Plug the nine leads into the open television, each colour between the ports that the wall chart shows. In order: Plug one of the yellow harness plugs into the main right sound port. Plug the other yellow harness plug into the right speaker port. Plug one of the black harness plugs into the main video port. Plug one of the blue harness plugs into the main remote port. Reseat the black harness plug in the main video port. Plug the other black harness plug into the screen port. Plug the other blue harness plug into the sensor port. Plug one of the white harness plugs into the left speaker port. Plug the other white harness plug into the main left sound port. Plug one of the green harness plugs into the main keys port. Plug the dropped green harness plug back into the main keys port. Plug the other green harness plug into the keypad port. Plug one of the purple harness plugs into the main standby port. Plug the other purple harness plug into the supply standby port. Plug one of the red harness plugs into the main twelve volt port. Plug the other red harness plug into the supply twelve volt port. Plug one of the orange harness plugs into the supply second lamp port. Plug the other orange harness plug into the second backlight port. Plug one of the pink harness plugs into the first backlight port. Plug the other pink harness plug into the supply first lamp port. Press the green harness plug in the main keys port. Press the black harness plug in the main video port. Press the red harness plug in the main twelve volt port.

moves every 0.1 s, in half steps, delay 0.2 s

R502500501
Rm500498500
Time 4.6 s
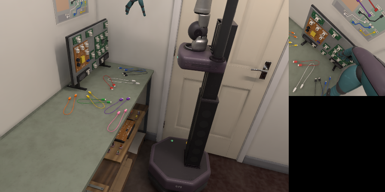C533 R491577619500600500401500515096t515488623i521606624m504606625r487607622l472604602e587499569

Ri498500500m500481499r500489501l500498501
Ri496500500m500456485r500458494l502476507
R502498499i495500500m502444462r502436467l506446496
Ri496500500m502457456r503447447l507438468
Rm502480467r502475452l504460454
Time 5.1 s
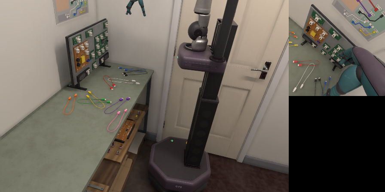C533 R491578619500600500401500515081t515488623i518606624m504563611r488565615l474579609e587499569

Rm501495486
Rm500499493l501500485
Rm500500495r500500498l501500497
Rl501500498 B503504500
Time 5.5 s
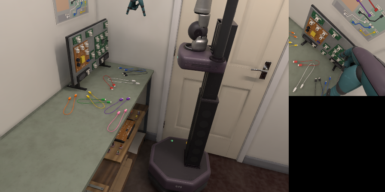C533 R491577619500600500401500515072t515488623i515605624m506543578r490540567l478539563e587499569

B511515500
Rl500500498 B521528500
Rl500500498 B528537499
R491502490 B529539499
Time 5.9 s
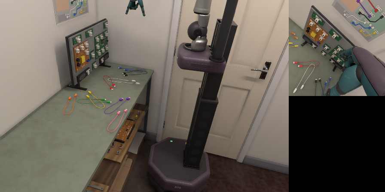C533 R487577615500600500401500515072t515488623i515605624m506543574r490540567l479539562e582499564

B525533499
B516521500
hold
hold
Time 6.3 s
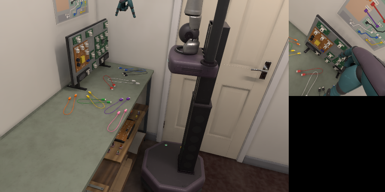C533 R473578601501600500401500515072t515488623i515605624m506543574r490540567l478539560e570499552

hold
hold
hold
hold
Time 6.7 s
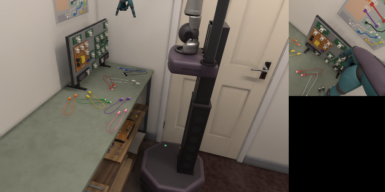C533 R475577603500600500401500516072t515488623i515605624m506543574r490540567l478539560e570499552

hold
hold
hold
R502508501e500508500
R502522499e500524500
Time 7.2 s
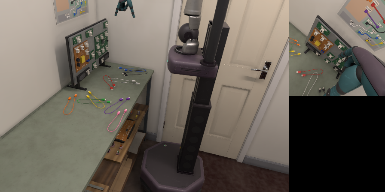C533 R474577602500600500401500515072t515488623i515605624m506543574r490540567l478539560e570499552

R502542499e500540500
R502556499e498552501
R502562501e498556501
R502558501e498556501
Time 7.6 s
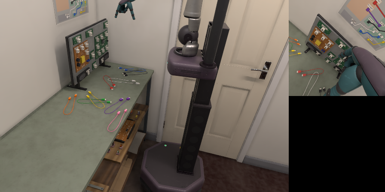C533 R474583602500600500401500516072t515488623i515605624m506543574r490540567l478539560e569504552

R501544502e502552499
hold
hold
hold
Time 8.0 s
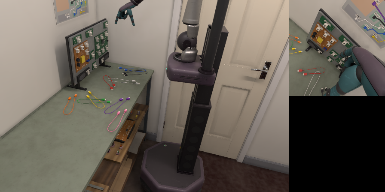C533 R474591602500600500401500516072t515488623i515605624m506543574r490540567l478539560e569512552

hold
R493524492504498499500t500508501i500487501
R483548484511494497500t500512501i500483501
R470578476522486496500t500512501i500485501
R463594474532480495500t500513500i500487500
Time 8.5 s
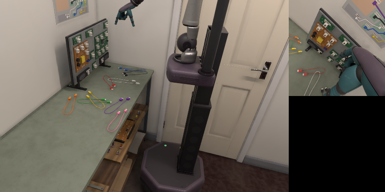C533 R473593602500600501401500515064t515492624i515598625m506543574r490540567l478539560e568513553

R459608468538474493500t500513500i500486500
R456612465540472494500t500513500i500488500
R451614460540468494500t500512500i500488500
R448616457539466497500t500511500i500489500
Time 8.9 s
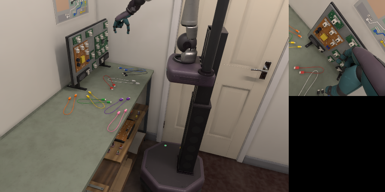C533 R467608598503598518400502504038t515508624i515579625m506543574r490540567l478539560e559513554

R444618452535464500500t500510500i500496500
R443618448532462501500t500509500i500495500
R441618442528462502500t500502499i500495499r500500499l501500499
R438616439525462505500t501514497i502481495m500500498r500500498l501500498
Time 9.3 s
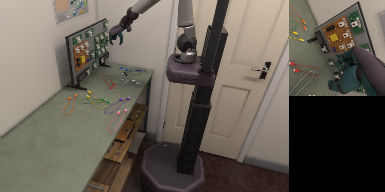C533 R458626592500592538401506486020t515521624i516569625m506543574r490540567l478539560e542517555

R437614435521462506500t500503499i500496499m500500501r500500499l500500499
R437614435517464509500t501518496i502486496m500500498r500501498l500500498
R438612433516466510500t499497502i498510503m500500501r500500501l500500501
R438612433512468511500t500505499i500497499m500500499r500501500l501500500
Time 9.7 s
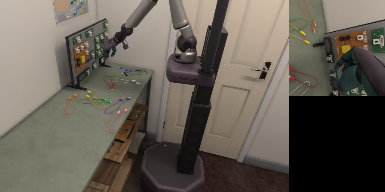C533 R447645583489586550406508467006t516530623i516558623m506543573r490540565l479539559e524525559

R438610431510468512500t499491503i498511503m500500502r500500502l500500501e394592515
R438610431506470513500r500500501e400600515
R438610431505474515500e405608510
R440610432503476516500
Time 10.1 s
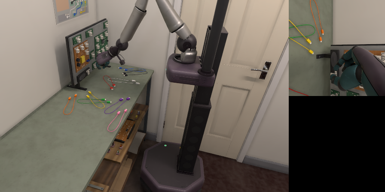C533 R436663572475581553413506451006t515531624i516561624m506543574r490540566l479539559e506539560

R440610432501480516500t500499500
R443610436500482515500i500501500
R450600446499488511500
R461586460
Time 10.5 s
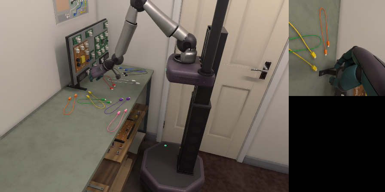C533 R425681561462578550420500440013t515527625i515566625m506543575r490540566l478539559e492558560

R476556476499496504500
hold
hold
hold
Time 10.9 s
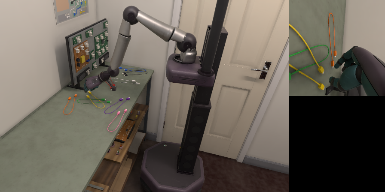C533 R419694554458576549423497437013t515527625i515566625m506543575r490540566l478539559e487570557

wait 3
R503498503
R503496503
hold
hold
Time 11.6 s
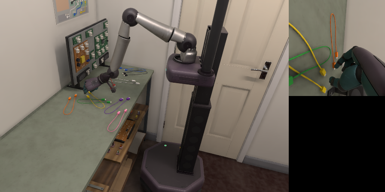C533 R418695554457576548423497436013t515527625i515566625m506543575r490540566l478539559e487570557

hold
R502512501506502507500
R502528501513504515500
R502540501520506519500
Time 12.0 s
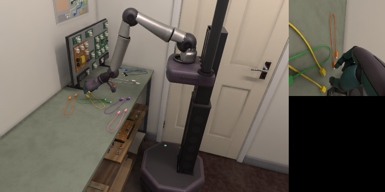C533 R418695554457576549423497436013t515527625i515566625m506543575r490540566l478539559e487570557

R502544501521506521500
R502540501517506516500
R503538503t500506500i500495500
R502526501
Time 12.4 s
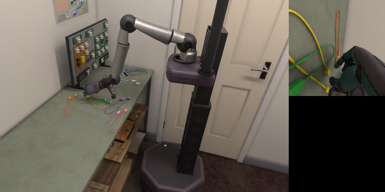C533 R418701555451566557421495438013t515527625i515566625m506543575r490540566l478539559e484580549

Rt500506500i500495500
Rt500505500i500494500
Rt501506500
Rt502506500i501494500
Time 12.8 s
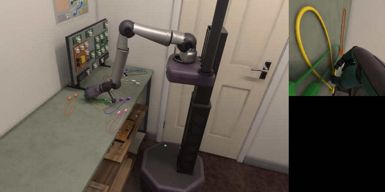C533 R418705555451564559421495439005t513532625i515561626m506543575r490540566l478539559e483584547

Rt502503499i501497499
Rt502507497i501492497m500500498r500500499l501500499
Rt503512496i502488496m500500497r500500497l501500497
R502492501t502514495i502487495
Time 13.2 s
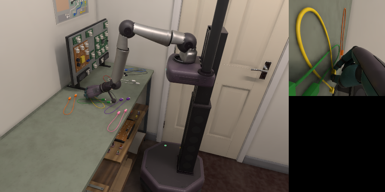C533 R418705555451563559421495439002t514534625i516559626m506543574r490540566l478539559e483584547

R502484501m500500497r500500497e502488512
R502468501t502511496i502489496m500500497r500500497l501501497e505472511
R501458502t502507498i501493498m500500497e507464510
R502466501t502506499i501494499m500500497r500500497e507470502
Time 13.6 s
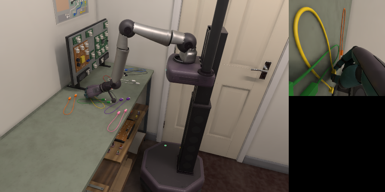C533 R418703555451564559421495439001t514535624i516558625m506544571r490540562l479539556e483583548

R503480503m500500497r500501498l500501498e504482501
Rt501507498i501494498m500500497
R501496502
hold
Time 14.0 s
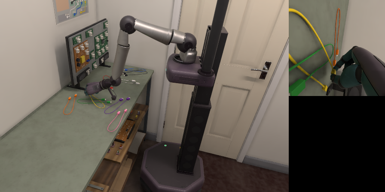C533 R418699555451564559421495439002t515534625i516558626m506544567r490541559l479541553e484579549

hold
R515480516t501510497i502490496r500501499
R532460530t501513496i502487495m500501499
R552434549503498497500m500501498r500501498l500501499
R570420560507496494500
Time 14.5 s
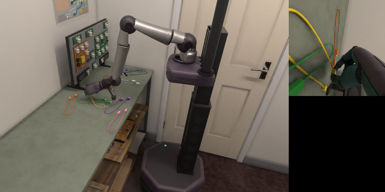C533 R419698555451564559421495439001t514535624i516558625m506544566r490541559l479541553e485576550

R578412566510494493500t502515495i502487495m500500498r499501498l500501499
R583410569514494492500t503517494i503484494l500500499
R585410569516494489500t503520493i503482493
R588410570517494489500t503522492i504479491m500500499r500501499
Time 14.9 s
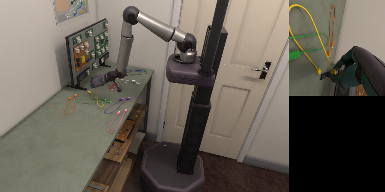C533 R430685565451563560422500437001t514535624i516557625m506545564r490542557l479542552e491561554

R590410569519494486500t504524490i504476489
R590412571519494486500t504527489i505474488
R588412572521494485500
R588414572521494485500
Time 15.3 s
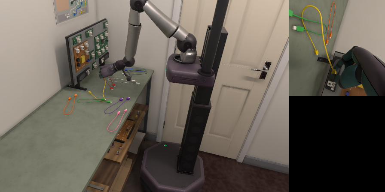C533 R443671576452560564425511435000t514536624i516557625m506545563r490543556l478542551e501545557

R588414572521492485500
R589416574521492485500
R587418576523492485500
R588418578523492485500
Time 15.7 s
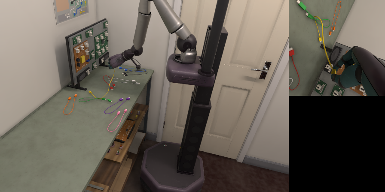C533 R457656587454556569429524433000t514536624i516557625m506545563r490543556l478542551e516531559

R587420581525492484500
R585420581525490484500
R584424586526490482500
R581426589528490481500t504523491i504477490
